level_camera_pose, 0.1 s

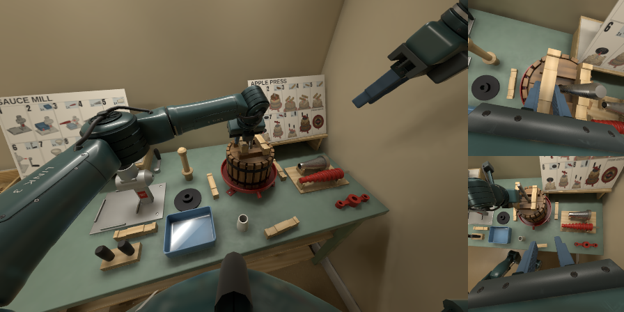R 266 109 313, -24 87 43, 87 0 49, 35. L 26 325 488, -12 87 49, 97 0 23, 23. Base. Head 0 40. Camera 563, 0 64 77, 100 0 0
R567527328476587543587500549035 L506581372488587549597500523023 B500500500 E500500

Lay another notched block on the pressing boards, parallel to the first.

L507582372488587548597500524000 E499500
